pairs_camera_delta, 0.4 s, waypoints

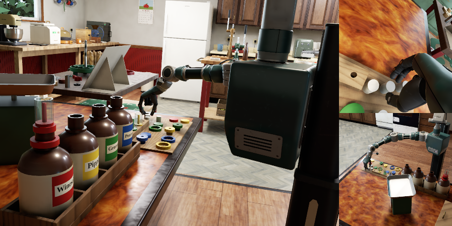R -103 -2 1501, -6 97 24, -94 -14 33, 28, tips 15 26 124, 23 69 125, 6 69 125, -10 40 65, -21 39 59. Base. Camera 1202, 7 -96 -25

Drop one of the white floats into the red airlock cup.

position x=-1 y=+9 z=+2 rotation rx=+0.0 ry=+0.0 rz=+0.0 grip=+1 thumb thumb_x=+0 thumb_y=+0 thumb_z=+0 index index_x=+0 index_y=-1 index_z=+1 middle middle_x=+0 middle_y=-1 middle_z=-1 ring ring_x=+0 ring_y=+0 ring_z=+1 little little_x=+0 little_y=+0 little_z=+1 | base forward=+0 left=+0 turn_left=+0.0
